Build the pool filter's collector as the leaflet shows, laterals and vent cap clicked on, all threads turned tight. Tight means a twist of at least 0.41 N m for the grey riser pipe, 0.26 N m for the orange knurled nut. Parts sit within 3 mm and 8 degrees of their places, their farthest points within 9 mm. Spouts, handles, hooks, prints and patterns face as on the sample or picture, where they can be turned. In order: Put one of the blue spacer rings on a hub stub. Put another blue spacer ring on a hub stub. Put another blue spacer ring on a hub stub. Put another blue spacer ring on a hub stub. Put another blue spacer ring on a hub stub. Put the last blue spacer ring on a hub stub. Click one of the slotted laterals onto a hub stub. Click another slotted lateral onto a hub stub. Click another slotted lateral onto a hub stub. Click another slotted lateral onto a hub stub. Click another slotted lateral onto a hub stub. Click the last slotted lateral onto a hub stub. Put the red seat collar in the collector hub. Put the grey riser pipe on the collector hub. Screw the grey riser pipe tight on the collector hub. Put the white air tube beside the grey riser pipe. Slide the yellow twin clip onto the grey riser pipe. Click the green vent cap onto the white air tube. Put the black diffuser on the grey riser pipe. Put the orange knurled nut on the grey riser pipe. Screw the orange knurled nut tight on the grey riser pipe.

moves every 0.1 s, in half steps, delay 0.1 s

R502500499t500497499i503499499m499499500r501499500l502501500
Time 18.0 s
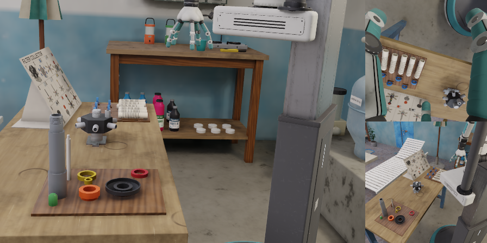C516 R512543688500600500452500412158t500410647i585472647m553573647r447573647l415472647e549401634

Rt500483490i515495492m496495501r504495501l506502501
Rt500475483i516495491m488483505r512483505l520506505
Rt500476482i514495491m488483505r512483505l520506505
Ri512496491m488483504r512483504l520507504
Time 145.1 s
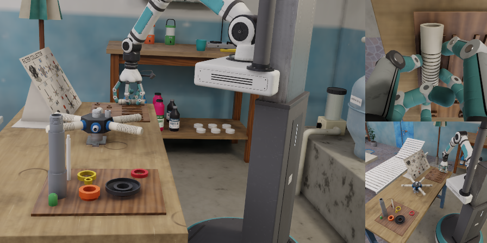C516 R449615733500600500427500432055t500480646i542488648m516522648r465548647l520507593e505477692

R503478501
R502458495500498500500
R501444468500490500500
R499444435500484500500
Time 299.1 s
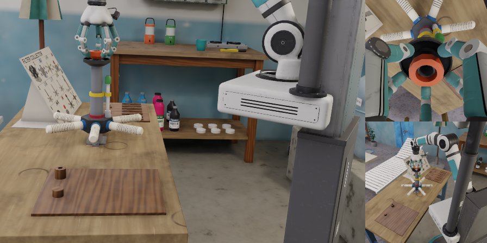C516 R435545602500600500518500402066t500459646i538488646m524533646r476533647l461487646e528452572

R503498501498404501500
R504498503500414500500
R503498501500434500500
R503498501500454500500
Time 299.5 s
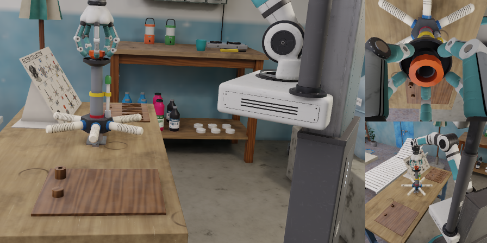C516 R435545602500600500576500435066t500459646i538488646m524533646r476533647l461487646e528452573

R503498501500474500500
hold
hold
Rm501500500r501499499
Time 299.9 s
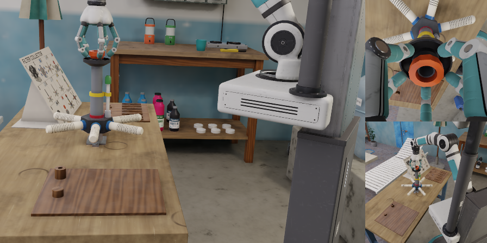C516 R435545602501600500586499448066t500459646i538488646m524533646r476533647l461487646e528452573

R504498500501502502500t500503500i497501500m499497500r503496499l503501500
Rt500507500i494502500m496495500r505493499l507502500
R503498501500502500500t500510500i491503500m494492500r506492500l509503500
Rt500507500i494502500r502498500
R503498501500504500500t500508497i488504496m493490496r507491496l512504496
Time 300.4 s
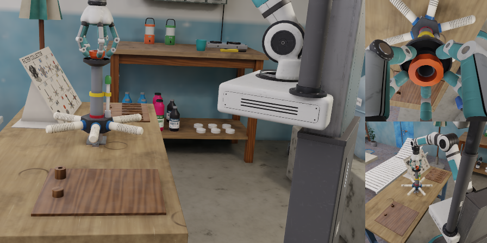C516 R435545602500600500585500447053t500466646i533489646m521529646r480527646l467489646e528452572

Rt500518491i474508486m485479487r516477486l526508486
R503498501498506501500t500528483i461513473m477468474r524466473l539512473
R503496501498518501500t500530482i460514471m476467472r525465471l540513471
R503494501500538500500
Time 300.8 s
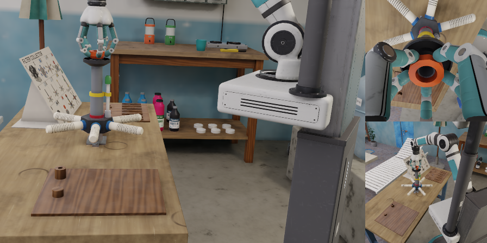C516 R435546602500600500583500445044t500470645i529490645m518525645r483525645l471490645e528452573

R503494501501566502500
R504494500501590502500r523465471
R504494500500602500500t500528483
R503494501500606500500
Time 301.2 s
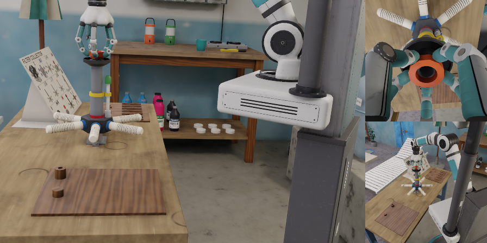C516 R435546602500600500550500414044t500471645i528490645m518524645r483525645l472490645e528452572

R503494501500606500500
R504494500500606500500
R503494501500608500500
R503494501501608502500
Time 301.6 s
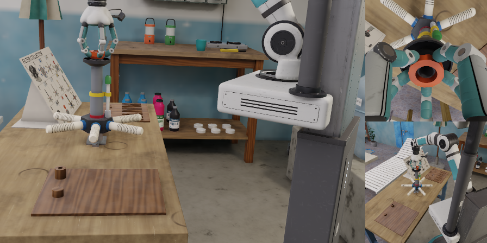C516 R435546602500600500474500404044t500471645i528490645m518524645r483524645l472490645e528452572

R503494501501606502500
R503494501500606500500
R503494501498606501500i462515472l538514472
R503494501498606501500
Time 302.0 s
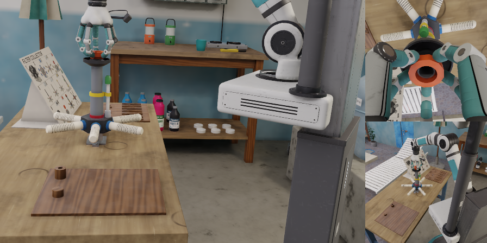C516 R435546602500600500412500452044t500471645i528490645m518524645r483524645l472490645e528452572

R503494501500606500500
R503494501500606500500
R503494501500606500500
R503494501500606500500
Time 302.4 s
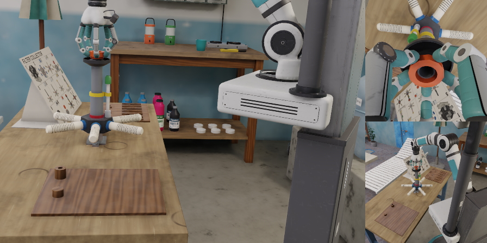C516 R435546602500600500408500538044t500471645i529490645m518524645r483524645l472490645e528452572

R503494501500606500500
R503494501500608500500
R503494501498608501500
R503494501499606503500i462516472r522464471
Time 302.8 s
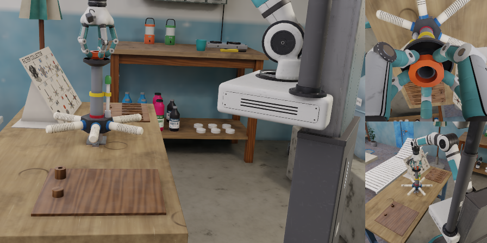C516 R435546602500600500454500589044t500471645i528490645m518524645r483524645l472490645e528452572

R503494501500606500500
R503494501500606500500
R503494501500606500500
R503494501500606500500
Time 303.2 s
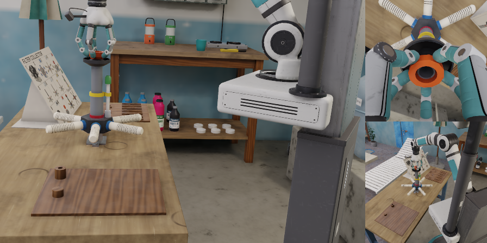C516 R435546602500600500531500595044t500471645i528490645m517525645r482524645l472490645e528452572

R503494501498606501500
R504494503499604503500
R504494503500596500500
R503494501500586500500l538515471
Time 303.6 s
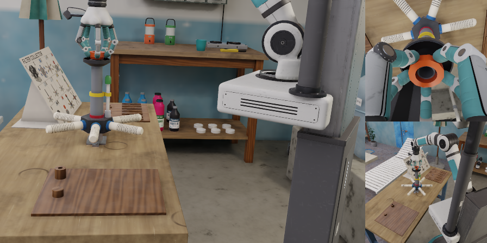C516 R435546602500600500590500545044t500471645i528491645m517525645r482524645l472490645e528452572

R503494501500568500500
R504494500501546502500
R504494500501526502500
hold
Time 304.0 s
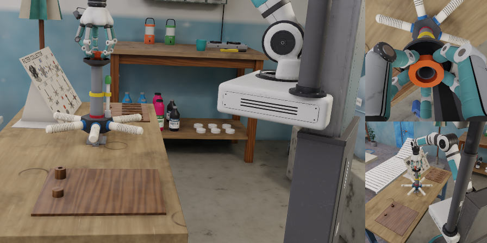C516 R435546602500600500600500495044t500471645i529491645m517525645r482524645l472490645e528452572

hold
Rt500526485i464514475m480469476r521467474l535515475
R503494501500498500500t500512494i482507491m490485492r511483491l518507491
Rt500499500i499500500m500500501r500499500l501500500
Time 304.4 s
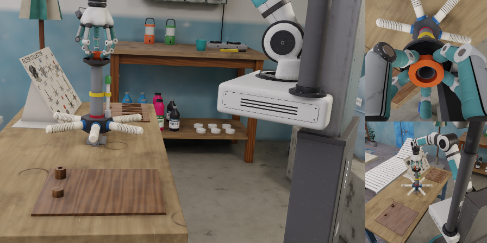C516 R435546602500600500600500491044t500471645i529491645m517525645r482524645l472490645e528452572

R503494501500498500500i501500500m500501500r500500501l499500500
Rr500501500
R503498501498494501500t500500499i500500499m500500499r500500499
R503498501498478501500t500499499i501500499m501500499r500501499l500500499
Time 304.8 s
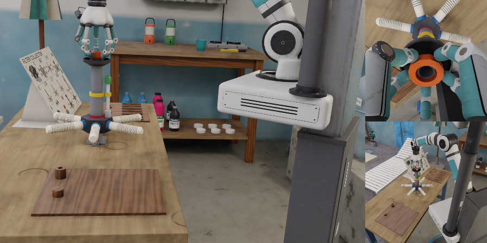C516 R435546602500600500600500492049t500468645i531490646m518527646r481526646l469489646e528452572

R505496502501460502500t500494500i505498500m503504500r497505500l495499500
R505496502501432502500t500492501i507498501m505505501r495506500l492498500
R503496501500408500500t500494502r496505501l492499501
R503498501499398498500l496499501
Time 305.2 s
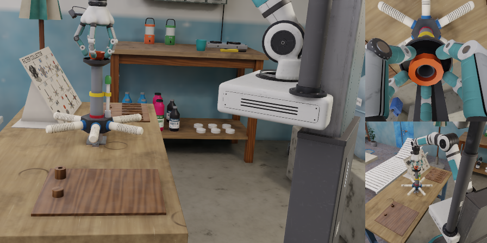C516 R435546602499600500595500531060t500462645i536488646m522531646r478531646l464488646e528452572

R503498501500396500500t500499501
R503498501500394500500
R503498501500394500500
R503498501500394500500
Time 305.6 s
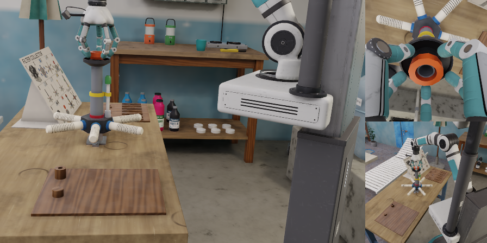C516 R435546602500600500545500589064t500460647i538488646m523532646r476532646l461487647e528452572

R503498501500394500500
R503498501500394500500
R503498501498394501500
R503498501498394501500
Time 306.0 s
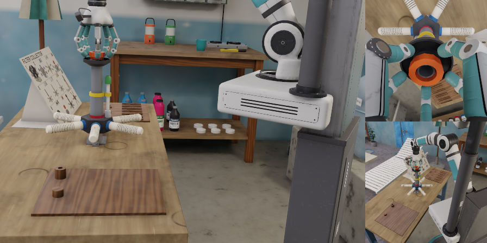C516 R435546602500600500467500595064t500460647i538488646m523532646r476532646l461487647e528452572

R503498501500394500500
R503498501500394500500
R503498501500394500500
R503498501501394502500
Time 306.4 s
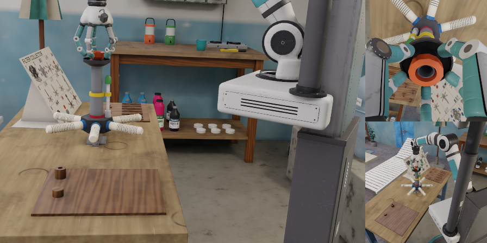C516 R435546602500600500410500543064t500460647i538488646m523532646r476532646l461487647e528452573

R504496500501394502500
R504496500500394500500
R503498501500392500500
R503500501500392500500
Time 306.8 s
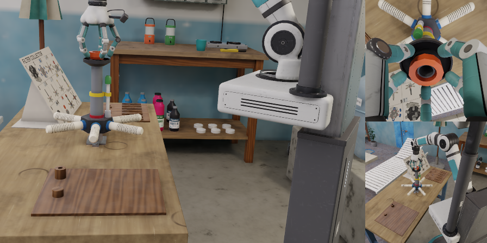C516 R435545602500600500406500465064t500460647i538488646m523532646r476532646l461487647e528452572

R503498501500394500500
R503498501500394500500
R503498501500394500500
R504498503500394500500
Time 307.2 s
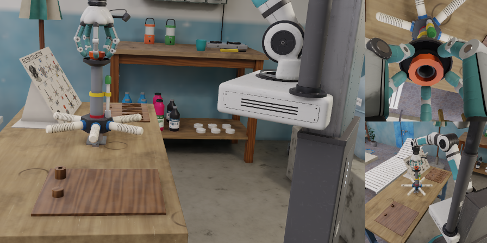C516 R435546602500600500460500408064t500460647i538488646m523532646r476532646l461487647e528452573

R503498501500394500500
R503498501501396502500
R503498501501396502500
R503496501500404500500
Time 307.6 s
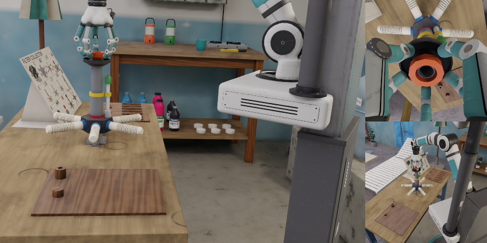C516 R435546602500600500537500407064t500460647i538488646m523532646r476532646l461487647e528452573

R503498501500414500500
R503498501500434500500
R504498500500454500500
R504498500500474500500
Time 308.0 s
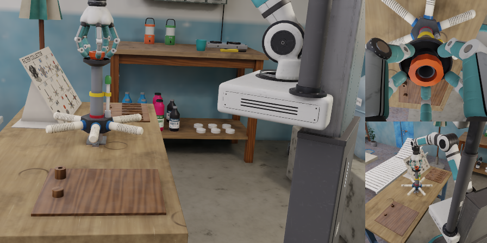C516 R435546602500600500582500442064t500460647i538488646m523532646r476532646l461487647e528452573

hold
hold
Rt500501500
Rt500504500i497501500m498498500r503497500l504502500
R503498501498502501500t500508500i494502500m496495500r505494500l507503500
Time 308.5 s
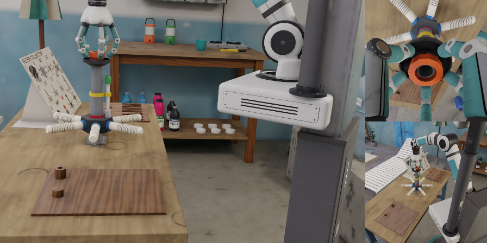C516 R435546602500600500586500449063t500461647i538488646m523532646r476532646l462487647e528452572

Rt500510500i490503500m494492500r506492500l510503500
R503498501500502500500t500505500i491503500m495493500r503496500l505501500
R503498501500504500500t500501500i496501500m498497500r503496500l505501500
R503498501t500502499i499500499r501498499l502501499
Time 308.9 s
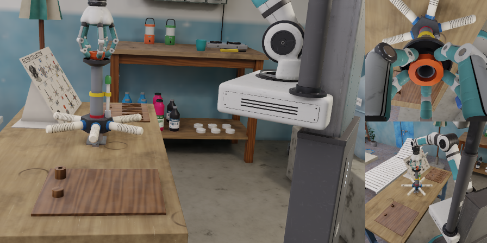C516 R435546602500600500585500447048t500468647i531490647m519526647r481526647l469490647e528452573

R503498501500506500500t500514494i483506492m490487493r511485492l518506492
R503498501500520500500t500525488i469510482m481475483r519474482l532510482
R503498501501538502500t500528485i464512477m478470477r522469477l537511477
R503498501501566502500t500526486i466512479m479472479r520470479l534510479
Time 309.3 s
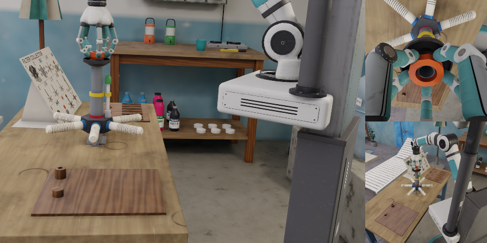C516 R435546602500600500579500438044t500470646i529490646m518525646r483525646l471491646e528452573

R503498501500590500500t500524487i469511481m481473481r518472481l532510481
R503498501500602500500t500523488i470511482m482474482r517473482l530510482
R503498501500606500500t500522489i471511483m482475483r517474483l530509483
R503498501498606501500l529509483
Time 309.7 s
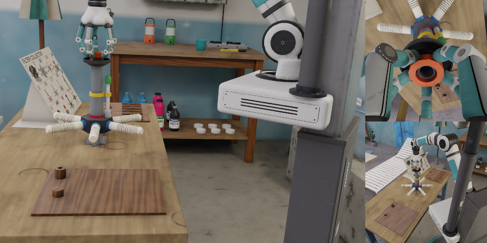C516 R435546602500600500523500403044t500471646i529490646m518525646r483525646l471491646e528452572

R503498501498606501500
R503498501500606500500r516474483
R503498501499606498500i472511484m483475484l529509484
R503498501500606500500
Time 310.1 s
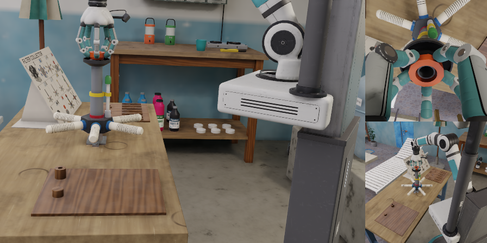C516 R435546602500600500447500415044t500470646i529490646m518525646r483525646l471491646e528452573

R503498501500606500500
R503498501500608500500
R503498501498608501500
R503498501498606501500
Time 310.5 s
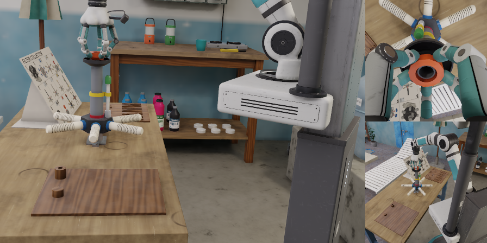C516 R435546602500600500402500480044t500470646i529490646m518525646r483525646l471491646e528452573

R503498501500606500500
R501498502500606500500
R501498502500606500500
R503498501498606501500
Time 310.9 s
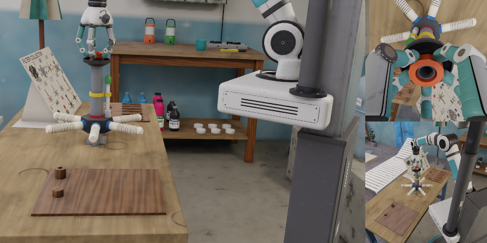C516 R435546602500600500417500556044t500470646i529490646m518525646r483525646l471491646e528452573

R503498501498606501500
R501498502500606500500
R501498502500606500500
R503498501500608500500
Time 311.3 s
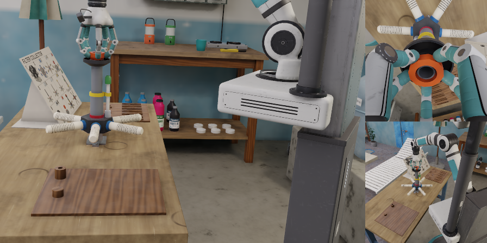C516 R435546602500600500481500598044t500470646i529490646m517525646r483525646l471491646e528453573

R504498503500608500500
R504498503500606500500
R504498503501606502500t500521489m484475484r515474484l528509484
R504498503501606502500
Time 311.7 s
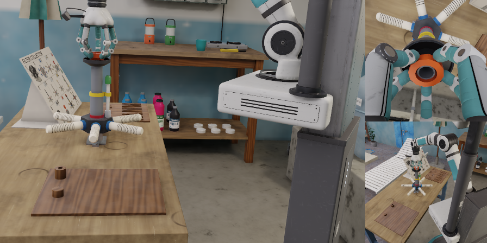C516 R435546602500600500558500582044t500470646i529490646m517525646r483525646l471491646e528453573

R503498501500604500500
R503498501498596501500
R503498501500586500500t500522489i472512483m484475483r516473483l529510483
R503498501500566500500
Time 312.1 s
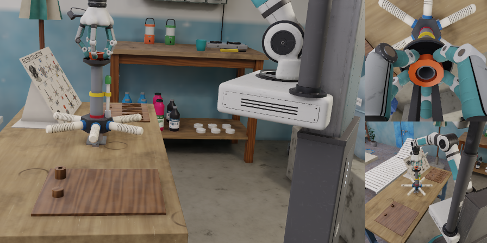C516 R435546602500600499598500521044t500470646i529490646m517525646r482525646l471490646e528452573

R503498501500546500500
R504496503500526500500
hold
hold
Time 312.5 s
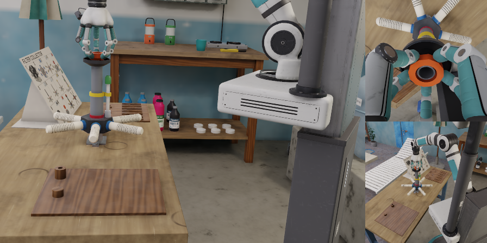C516 R435547602500600500600500491044t500470646i529491646m517525646r482525646l471491646e528453573

Rt500520491i474511486m485477486r514476486l526509486
Rt500509497i488505495m493489495r507488495l513504495
R503498501501498502500t500499500i499500500m500499500r501500500l501500500
R503498501i501500500m501500500r500501500l499500500
R503498501500498500500m501500500
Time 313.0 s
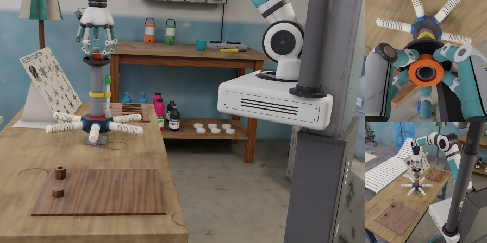C516 R435546602499600500600501492047t500469647i530490646m518526646r481526647l470490647e528452573

R503498501500494500500t500500499i500500499m501500499r500500499l500500499
R503498501500480500500t500499499i501500499m501501499r499501499l499500499
R503498501500460500500t500494500i505498500m504504500r497504500l495499500
R503496501500432500500t500491500i508497500m506507500r495507500l492498500
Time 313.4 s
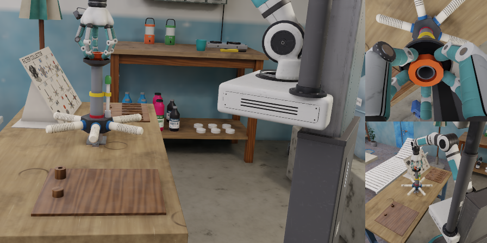C516 R435546602500600500600500503050t500467646i531490646m519527646r480527646l468489646e528452573

R504496500500408500500t500493500i506498501m504505501r496506500
R504496500501398502500t500497500r498503500l497499500
R503498501501396502500
R503498501500394500500
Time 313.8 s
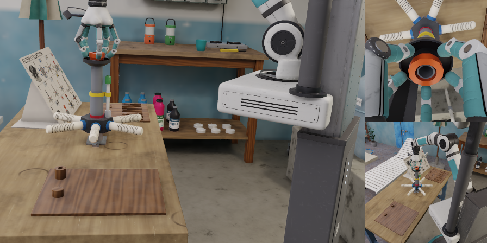C516 R435546602499600500576500565065t500460646i538488646m524533646r476533646l461488646e528452572

R503498501500394500500
R503498501500394500500
R503498501500394500500
R503498501500394500500
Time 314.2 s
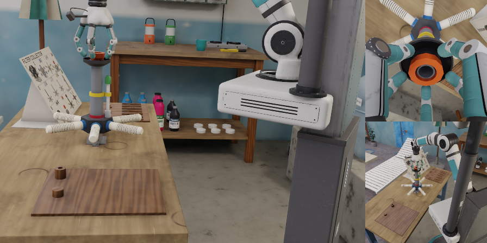C516 R435546602500600500506500600065t500460646i538488647m524533647r476533646l462488646e528452572

R503498501500394500500
R503498501500394500500
R503498501500394500500
R503498501500394500500
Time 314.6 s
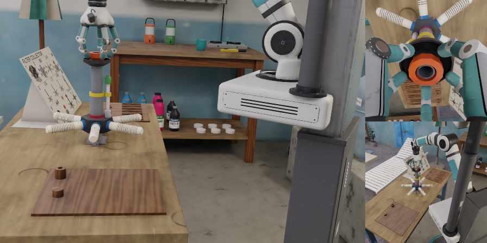C516 R435546602500600500433500574065t500460646i538488647m524533647r476533646l462488646e528452573

R503498501501394502500
R503498501501394502500
R503498501500394500500
R503498501500394500500
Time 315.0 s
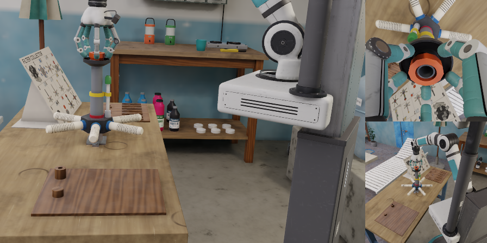C516 R435546602499600500400499504065t500460646i538488647m524533647r476533646l462488646e528452573

R504498503500394500500
R505496502502394499500
R503498501503394501500
R502498499501394502500
